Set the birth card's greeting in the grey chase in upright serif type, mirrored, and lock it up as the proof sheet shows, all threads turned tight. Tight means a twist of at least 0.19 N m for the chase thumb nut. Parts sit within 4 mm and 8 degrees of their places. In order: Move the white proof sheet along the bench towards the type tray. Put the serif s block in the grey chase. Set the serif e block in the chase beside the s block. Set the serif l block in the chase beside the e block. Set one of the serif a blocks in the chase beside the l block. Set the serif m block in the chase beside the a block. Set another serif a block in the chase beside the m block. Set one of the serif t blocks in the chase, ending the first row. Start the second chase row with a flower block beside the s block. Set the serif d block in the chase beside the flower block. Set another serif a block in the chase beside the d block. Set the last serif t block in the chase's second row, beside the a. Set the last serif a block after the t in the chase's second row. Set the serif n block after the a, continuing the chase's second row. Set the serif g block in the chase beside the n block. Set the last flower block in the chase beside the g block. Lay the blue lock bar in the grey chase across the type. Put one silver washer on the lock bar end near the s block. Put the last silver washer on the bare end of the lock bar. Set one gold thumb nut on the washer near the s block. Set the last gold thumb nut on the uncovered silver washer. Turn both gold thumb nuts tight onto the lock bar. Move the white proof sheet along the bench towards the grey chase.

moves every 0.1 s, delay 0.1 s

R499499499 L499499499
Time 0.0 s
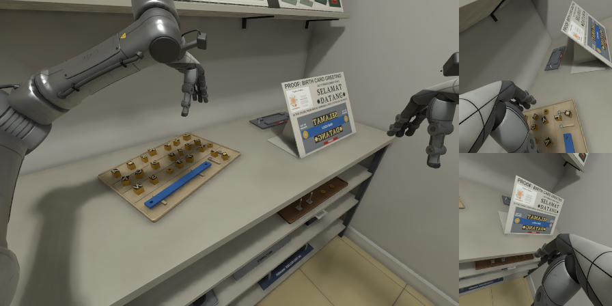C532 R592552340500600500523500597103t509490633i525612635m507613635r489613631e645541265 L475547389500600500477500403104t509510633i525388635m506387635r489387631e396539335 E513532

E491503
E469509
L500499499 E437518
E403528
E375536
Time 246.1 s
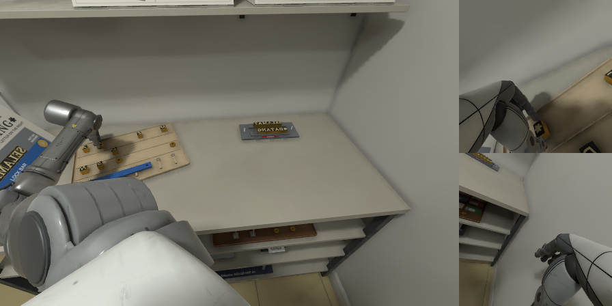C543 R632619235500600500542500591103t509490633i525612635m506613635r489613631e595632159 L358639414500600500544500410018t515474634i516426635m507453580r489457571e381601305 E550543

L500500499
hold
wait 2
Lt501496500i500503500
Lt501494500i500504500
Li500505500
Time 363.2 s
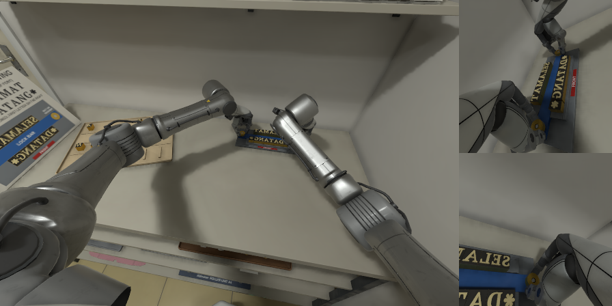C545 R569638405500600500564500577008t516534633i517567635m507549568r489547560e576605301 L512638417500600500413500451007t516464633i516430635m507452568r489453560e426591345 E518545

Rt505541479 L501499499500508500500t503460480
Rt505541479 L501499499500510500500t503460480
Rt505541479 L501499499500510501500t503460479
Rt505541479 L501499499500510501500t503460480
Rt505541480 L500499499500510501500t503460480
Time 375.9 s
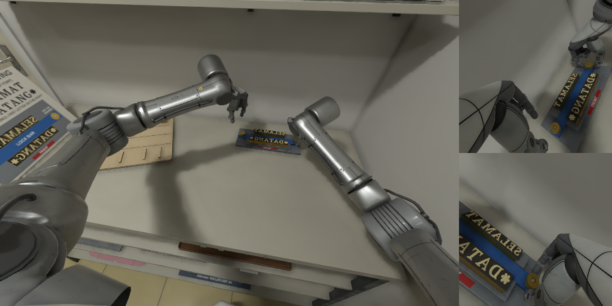C545 R569638405500600500514500599015t515529634i516573635m507547580r489543571e589606296 L507615413500600500437500423023t514477634i517421635m507453580r489456571e417582346 E518545

R500499499t500503500i500495500
Rt500498500i500495500
Ri500497500
Rt501516496i502485495m500500499r500500499
Rt503530490i505472488m500500496r500500497
Rt502526492i504476490
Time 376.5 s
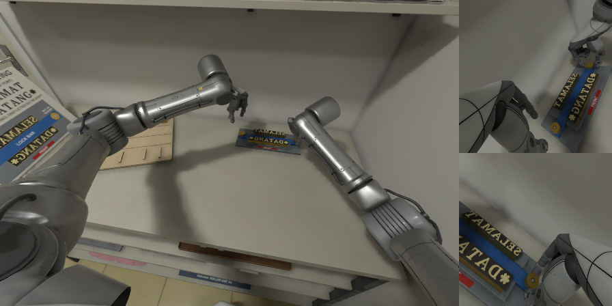C545 R569638405500600500514500599011t515530634i516568636m507547580r489543571e589606296 L507615413500600500437500423023t514477634i517421635m507453580r489456571e417582346 E518545

Rt502525491i504476490m500500496r500500497
Rt503529489i505472487m500500497r500500497
Rt503530488i506471487m500500497r500500497
Rt503532487i506469485m500500497r500500497
R500499499500501500500t505538483i508463481m500500497r500501497
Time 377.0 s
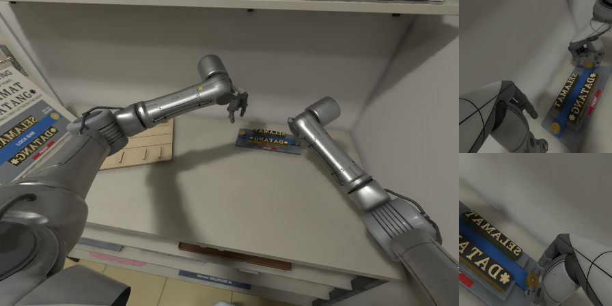C545 R569638405500600500515500599008t516532634i517567635m507547574r489543566e589606296 L507615413500600500437500423023t514477634i517421635m507453580r489456571e417582346 E518545

R499499499500504500500t505542480i508460478m500500497r500501497
R499499499500507500500t505542479i508459477m500500497r500501497
R499499499500509500500t505542479i509459477m500500497r500501498
R499499499500509500500t505542479m500501498r500501498
R499499499500509500500t505541480m500501498r500501499
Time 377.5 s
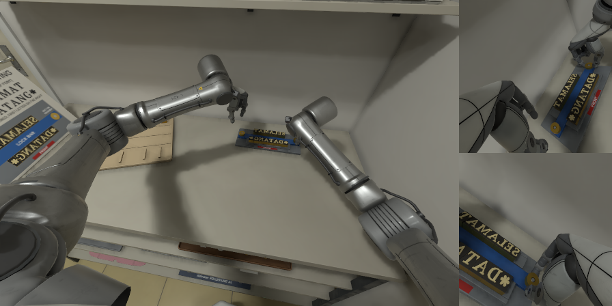C545 R569638405500600500524500597007t516533634i517567635m507547570r489545562e587606297 L507615413500600500437500423023t514477634i517421635m507453580r489456571e417582346 E518545

R499498499500509500500t505541480r500502499
R499498499500509500500t505541480
R500499499500509500500t505541480
R500499499500510500500t505541480
R500498499500510500500t505541479
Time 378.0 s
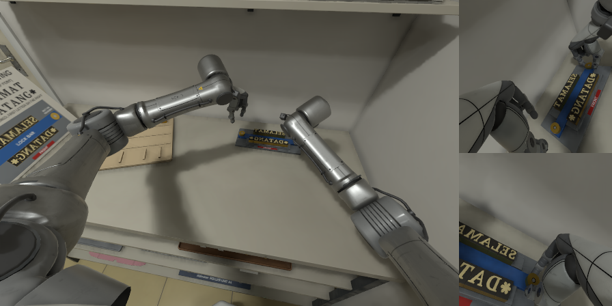C545 R569638405500600500539500592008t516533634i517566635m507548568r489547560e583607298 L507615413500600500437500423023t514477634i517421635m507453580r489456571e417582346 E518545

R499498499500510499500t505541479
R500499499500509499500t505541479
R500498499500509500500t505541480
R500498499500510500500t505541480
R500499499500510500500t505541480
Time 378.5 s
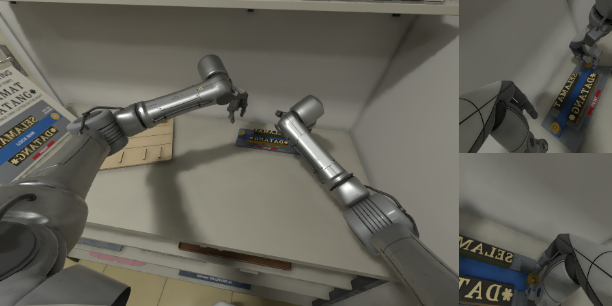C545 R569638405500600500554500584008t516533633i517567635m507548568r489547560e579606300 L507615413500600500437500423023t514477634i517421635m507453580r489456571e418582346 E518545

R500499499500510500500t505542479
R500498499500510500500t505541479
R500498499500510500500t505542479
Rt505541479
Rt505542479
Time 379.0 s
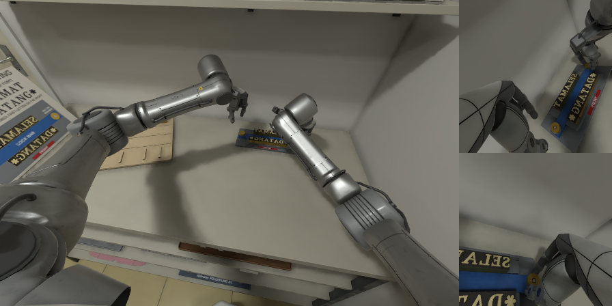C545 R569638405500600500567500574008t516533634i517566635m507548568r489547560e575605301 L507615413500600500437500423023t514477634i517421635m507453580r489456571e418582346 E518545

R500499498t505542479
Rt505542479
R500499498500502500500t505542479
R501499498500505500500t505542479
R501499498500509500500t505542479i508460477
R501499498500511500500t505542479
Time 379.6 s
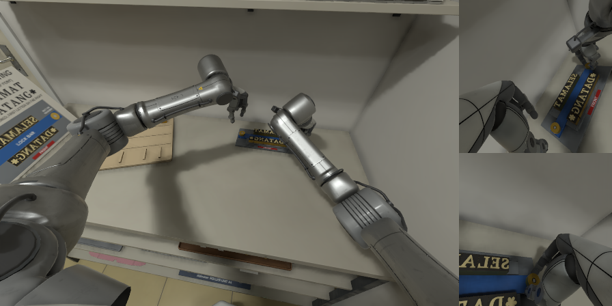C545 R569638405500600500571500571008t516533634i518566635m507548568r489547560e574605302 L507615413500600500437500423023t514477634i517421635m507453580r489456571e418582346 E518545

R500499498500511500500t505542479
R500499498500511500500t505542479i507460478
R500499498500511500500t505542479
R500499498500511500500t505542479
R500499498500510500500t505542479
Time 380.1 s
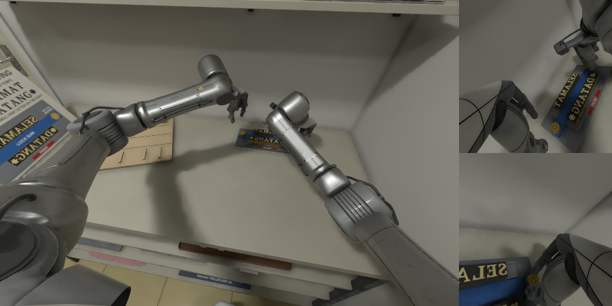C545 R569638405500600500582500557008t516533634i519566635m507548568r489547560e569602304 L507615413500600500437500423023t514477634i517421635m507453580r489456571e418582346 E518545

R501499498500507500500t505542479
Rt505541480i507459477
Rt505539480
Rt505539480
Rt503530487i505468484
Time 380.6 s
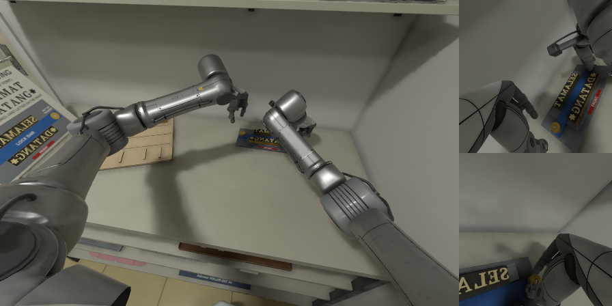C545 R569638405500600501586500551006t516535633i518566635m507548568r489547560e566600305 L507615412500600500437500423023t514477634i517421635m507453580r489456571e418582346 E518545

R501499497t501511497i501488497
R500499498500500500500t500499500i500501500
R500499498
R500500498i500500499
Rt500500499i500500499
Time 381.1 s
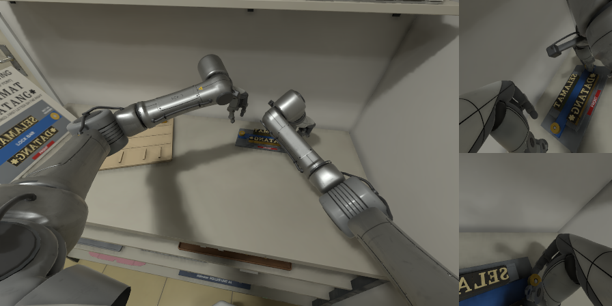C545 R568638406500600501586500551009t516533633i518569635m507548568r489547560e566600306 L507615413500600500437500423023t514477634i517421635m507453580r489456571e418582346 E518545

Rt500498500i500502500
Rt499492500i500506500m500499504r500499503
Rt498489501i499509501m500499506r500497506
R501499499t498489501i499507500m500500506r500497507
Ri499502500m499500507r500498507
Rt498491501i499499500m499500506r500499505
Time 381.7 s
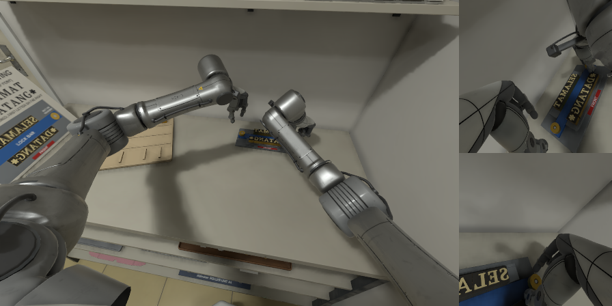C545 R568638406500600501586500551019t515527633i517578635m507548574r489544567e566600306 L507615413500600500437500423023t514477634i517421635m507453580r489456571e418582346 E518545

Rm500499505
Rm500500502
Rt498491502m500500502r500500501
Rt498489502i500501500
Rt498488502
Rt498487501
Rt498487501
Rt498486501
hold
R498498497t498485501
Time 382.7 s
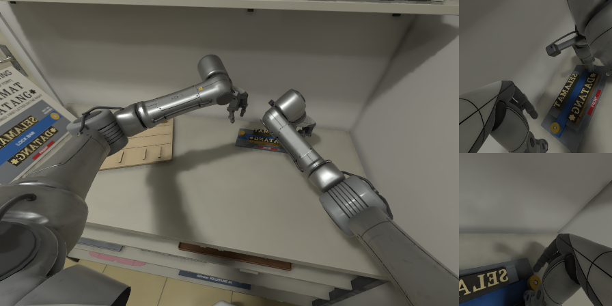C545 R569637406500600501586500551020t515526634i516579636m507547580r489543571e565599306 L507615413500600500437500423023t514477634i517421635m507453580r489456571e417582346 E518545

R499491497t497485500e503495502
R500481497500498500500t498490500
R507471496500491500500t500498500
R512465493500482500500t501507500
R520466490499474500500t502509500
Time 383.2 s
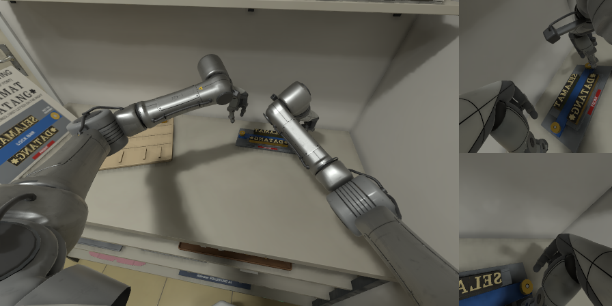C545 R570629405500600501581499558033t512513635i516579636m507547580r489543571e570599306 L507614413500600500437500423023t514477634i517421635m507453580r489456571e418582346 E518545

R523470490499469500500t501508499
R520476491500472500500
R515482493500479500500
R508490495500489501500t500501500
R503496498500496501500
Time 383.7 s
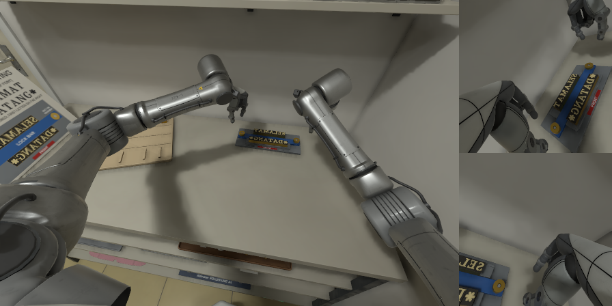C545 R579616402501600500548499588024t514522634i516579636m507547580r489543571e587601300 L507614413500600500437500423023t514477634i517421635m507453580r489456571e417582346 E518545

hold
hold
R494507501500499500500t500501500i500497500e498498502 L505507501500494500500t500498500i499501500
R487515503500498500500i500499500 L509517503500487500500t501497500i500504500
R482525506500497500500t501511498i501488498m500500499r500500499 L512529504500481500500t501488498i501510499m500500499r500500499
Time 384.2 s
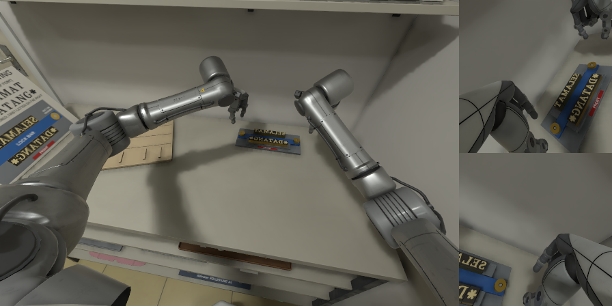C545 R577618402500600500545500589023t514523634i516578636m507547580r489543571e589601300 L508617414500600500441500419022t514476634i516422635m507453580r489456571e419583346 E518545

R480531507500496500500t500501500i500498500m500501500r500501500 L513534505501480500500t500498500i500501500m500500501r500500501
R485528505500497500500t500502500i500497500m500501500 L510532504501484500500t500498500i500502500m500500501r500500501
R490522502i499503501m500500501r500500501 L507524501501490501500t499504501i499498501m500500501r500500501
R496511499 L503512499
R499503498
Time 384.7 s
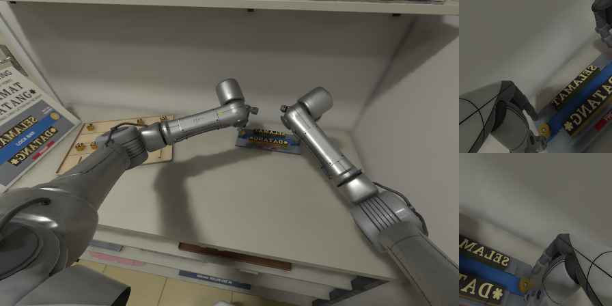C545 R569632405500600499542501591017t515527634i516574636m507547580r489544571e583604299 L513632416499600500465499406016t515472634i517426636m507453581r489456572e428593345 E518545

hold
hold
R500504499 L500505500
R500509499 L500510502
R500511499500499500500 L500511501
